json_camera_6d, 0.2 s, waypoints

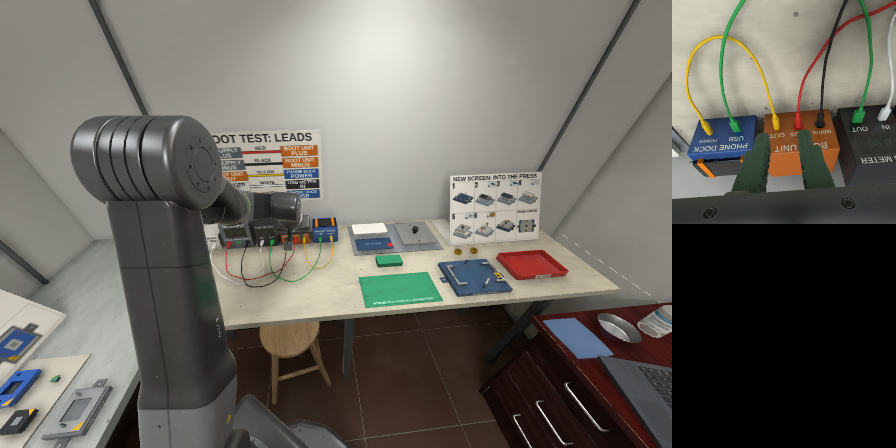R -144 44 819, -4 41 91, -100 6 -7, 25. Base. Camera 666, 0 -80 -60
{"arm": {"position": [-0.144, 0.044, 0.819], "rotation": [0.087, 0.910, -0.406, -0.995, 0.062, -0.074], "gripper": 0.025}, "base": [0.000, 0.000, 0.000]}

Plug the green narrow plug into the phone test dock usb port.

{"arm": {"position": [-0.173, 0.049, 0.785], "rotation": [0.085, 0.918, -0.387, -0.995, 0.060, -0.077], "gripper": 0.064}, "base": [0.000, 0.000, 0.000]}
